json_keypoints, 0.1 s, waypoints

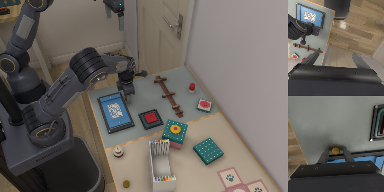R 462 -162 865, 0 0 -100, -24 -97 0, 45. L 521 20 1177, 0 0 -100, 0 100 0, 110. Base. Camera 101 -877 1794, 35 55 -76, 84 -54 0
{"right": {"points": [461.7, -162.0, 985.3, 469.6, -130.4, 865.3, 453.8, -193.4, 865.3]}, "left": {"points": [520.9, 19.7, 1297.4, 520.6, 84.8, 1177.5, 520.6, -45.2, 1177.3]}, "base": [0.0, 0.0, 0.000]}

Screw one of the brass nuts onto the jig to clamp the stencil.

{"right": {"points": [461.4, -161.6, 985.5, 464.8, -149.7, 865.5, 458.5, -173.8, 865.5]}, "left": {"points": [521.3, 19.7, 1297.1, 521.2, 84.8, 1177.1, 521.2, -45.2, 1177.1]}, "base": [-0.4, -0.1, 0.000]}
